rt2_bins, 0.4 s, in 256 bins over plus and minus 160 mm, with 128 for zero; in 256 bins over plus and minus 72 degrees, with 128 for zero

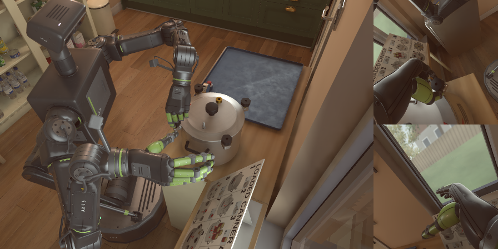R 477 -341 412, 69 68 -25, 72 -66 20, 96, tips 15 -12 123, 21 106 124, 4 106 125, -13 107 122, -28 104 102. L 393 -81 194, 0 0 -100, 16 99 1, 17, tips 15 -25 124, 15 -70 125, 7 -45 62, -10 -42 56, -22 -42 51. Base. Camera 524 -684 898, -10 64 -77, 99 10 -4

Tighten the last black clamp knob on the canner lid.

0 128 128 128 128 128 128 0 128 128 128 128 128 128 128 128 128 128 128 128 128 128 128 128 128 128 127 129 55 250 128 128 128 128 128 128 128 128 128 128 128 128 128 128 128 128 128 128
